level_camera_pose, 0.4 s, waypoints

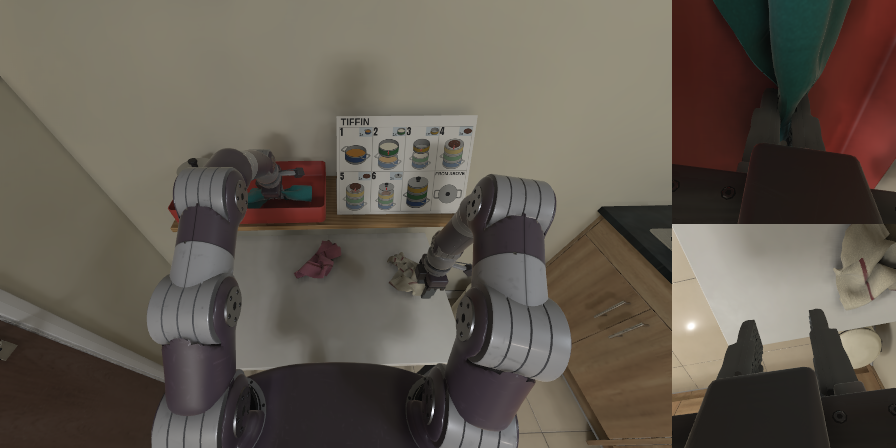R 277 719 375, 1 100 0, 0 0 100, 40. L -194 567 649, -1 88 47, 0 -47 88, 12. Base. Head 0 48. Camera 953, 0 74 67, 100 0 0
R569680344501600500500500600040 L451642412499588547500453588012 B500500500 E500500

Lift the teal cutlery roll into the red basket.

L451643408499595532500468595009
